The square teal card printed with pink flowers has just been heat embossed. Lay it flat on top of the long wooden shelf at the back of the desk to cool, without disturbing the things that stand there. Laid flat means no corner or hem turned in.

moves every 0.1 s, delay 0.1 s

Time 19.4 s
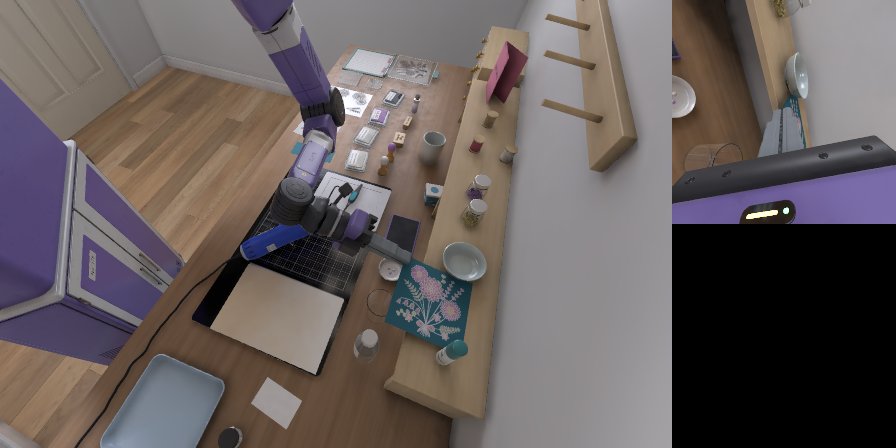C557 R541646322588537471535407489001e491628426

R521503491
R516501493
R510499495500501500500
R505499498e505499499
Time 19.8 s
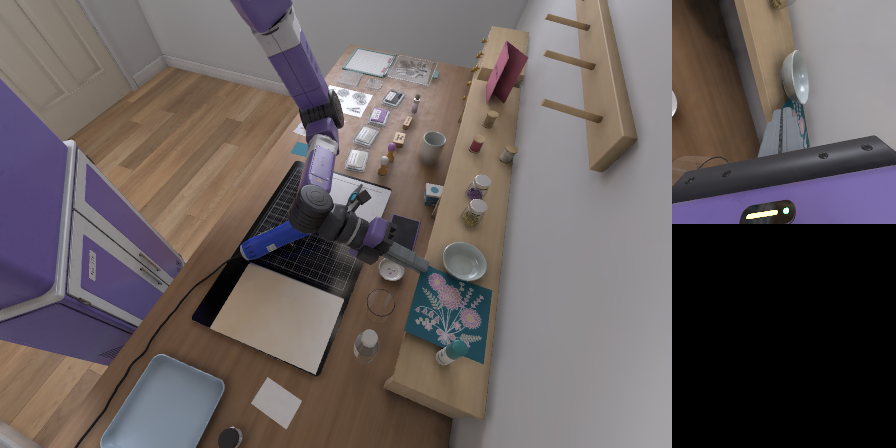C557 R549647318588537471535407488001e491629423

Re504499500
hold
hold
hold
R500497499501500504500
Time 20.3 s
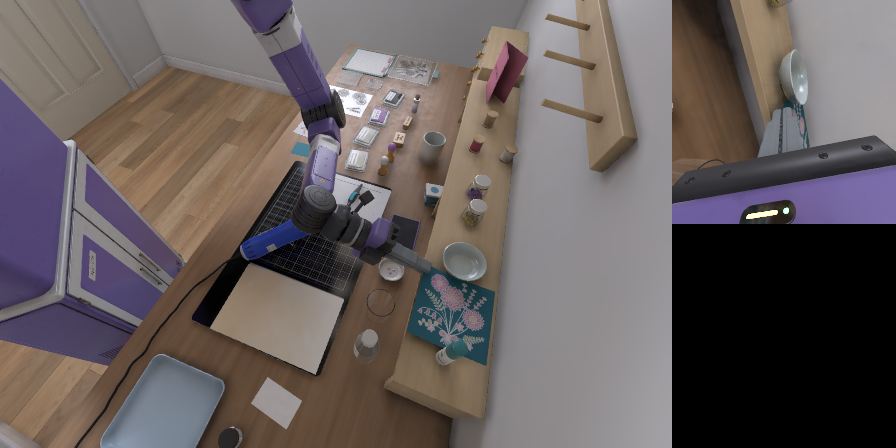C557 R549647318588537470535407488001e492628424

R501495499503500508513
R501494499504500511500
R501495499504500512519
R500498500503500510500
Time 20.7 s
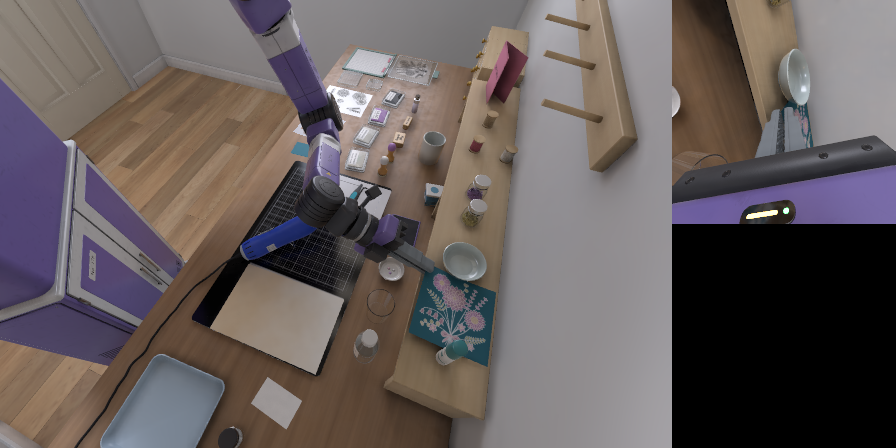C557 R550645318581551473549414484020e489630419

R498499501502500507500
R495500502501500504500
R492499503
R487498506
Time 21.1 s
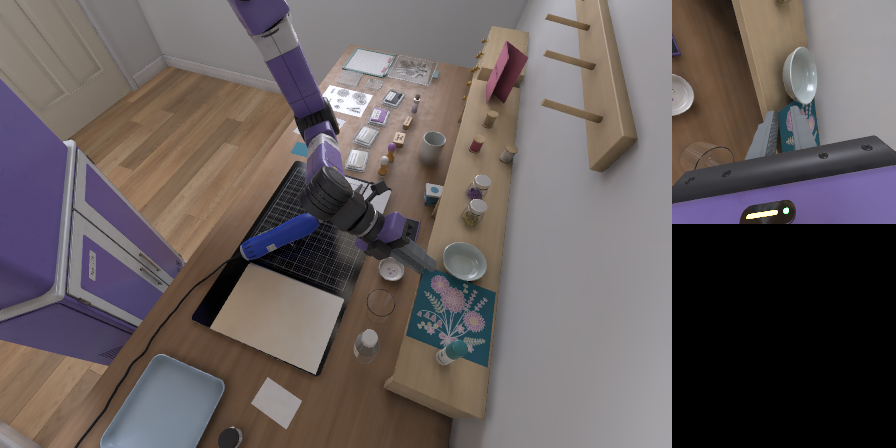C557 R548646319577558474555418482020e488631418

R482496507
R479489509500500499500
R476480510500500498510
R477472510499499497500
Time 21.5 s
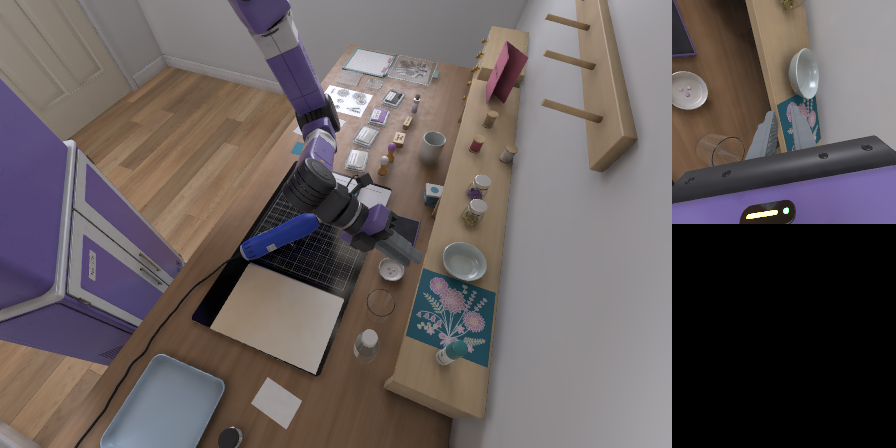C557 R539641323578556473553417482026e488630421

R479468509499499496514
R484473506499500496500
R490482504
R495491502
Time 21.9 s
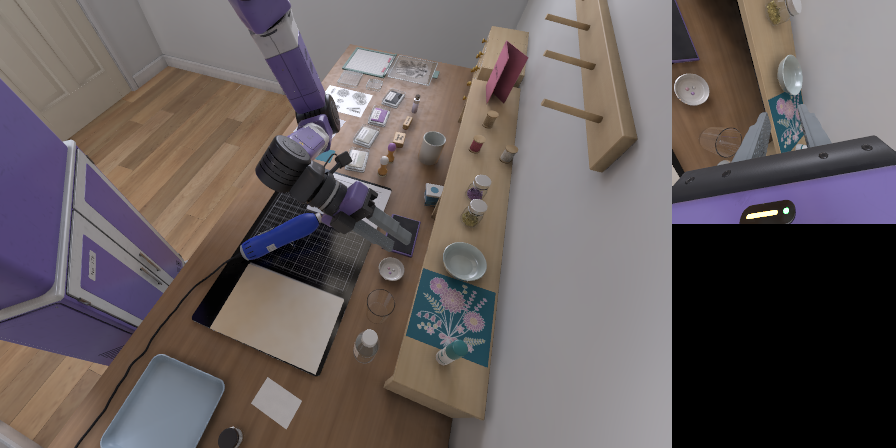C557 R532631325581552472549415483040e488630421

hold
R500499500
hold
R500499500500500499500
hold
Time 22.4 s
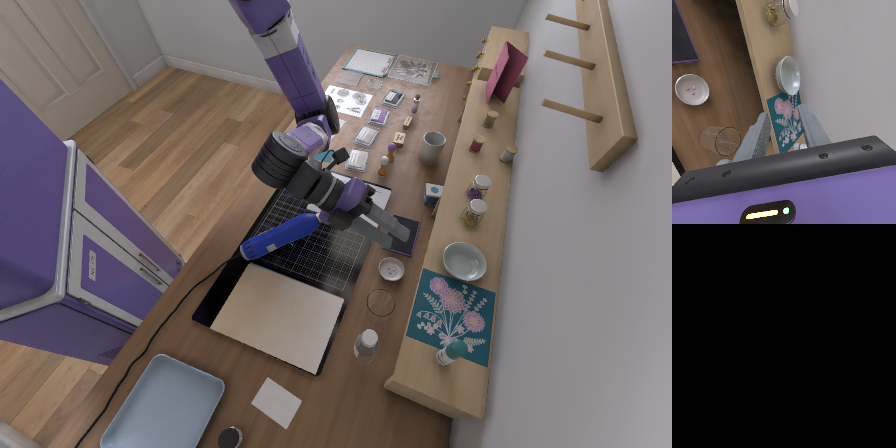C557 R531629326581552473549414484040e488630420

hold
hold
hold
hold
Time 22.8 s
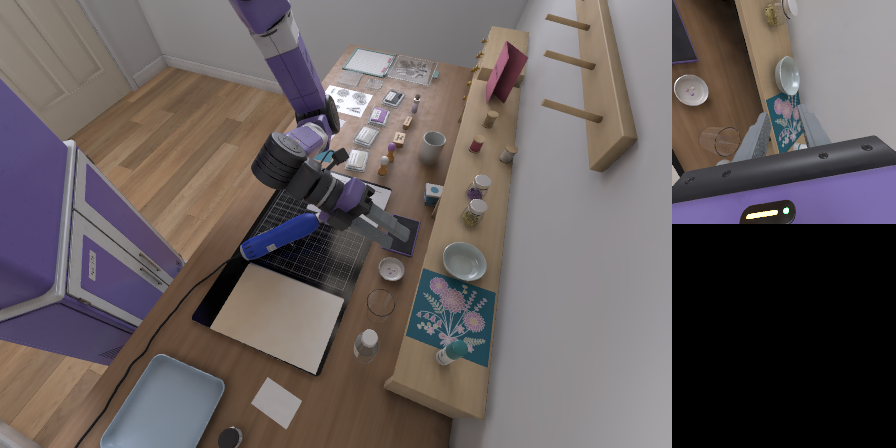C557 R531629326581551473549414484040e488630421

hold
hold
hold
hold
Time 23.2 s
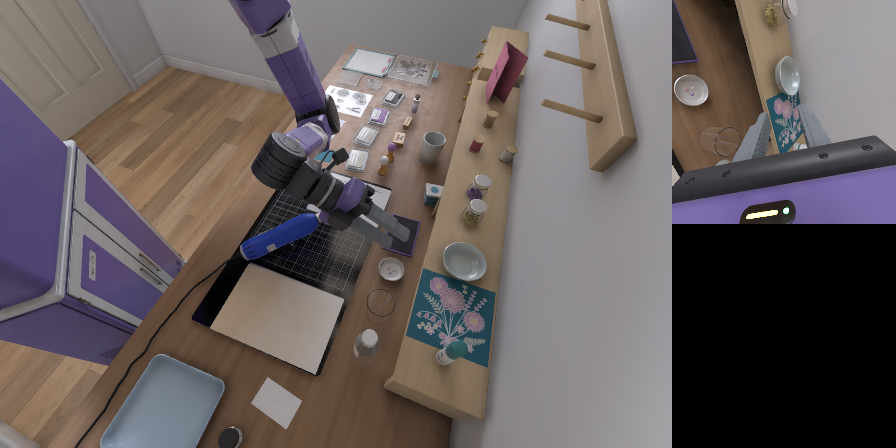C557 R531629326581551473549414483040e488630421

done
